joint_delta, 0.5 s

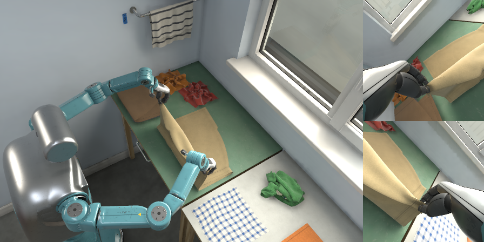R joints 97 36 -80 69 -111 72 -145, 673 -252 937, -15 0 -99, 99 0 -15, 1, tips 16 50 122, 22 67 124, 4 66 124. L joints 97 21 -56 63 54 -93 32, 674 183 1038, -15 0 -99, -99 0 15, 0, tips 16 -44 124, 21 -58 124, 5 -57 124. Torso joints 235. Base. Camera 178 -773 2218, 35 52 -78, 85 -52 3

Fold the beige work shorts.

R496540499582493514542499t502521489i499485496m500495498 L483530508578508467535500t503474487i499515494m500509496 B519500500
